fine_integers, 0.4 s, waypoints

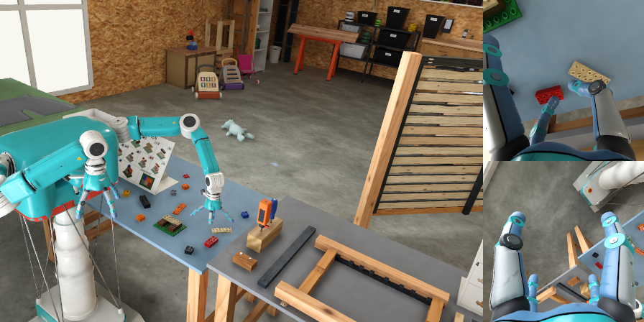R 458 -155 422, 0 0 -100, 0 100 0, 126, tips 0 -73 123, 72 0 123, 0 72 123, -72 0 123. L 506 398 84, 0 0 -100, -46 89 0, 23, tips 0 18 123, 96 0 108, 0 -18 123, -96 0 108. Base. Camera 1330 -760 1129, -46 76 -45, 82 56 10
45847,-15512,42202,29,-31412,-4,12610,0,-7256,12322,7238,0,12328,0,7238,12328,-7238,0,12328,50553,39791,8439,7360,-30523,25,2334,0,1834,12301,9590,0,10841,0,-1840,12292,-9607,0,10839,0,0,0

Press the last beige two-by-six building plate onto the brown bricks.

45844,-15500,42206,28,-31406,-2,12610,0,-7253,12323,7235,0,12329,0,7235,12329,-7235,0,12329,52809,44370,8387,11593,-29185,187,2339,0,1823,12311,9536,0,10883,0,-1851,12288,-9577,0,10886,11,0,-1
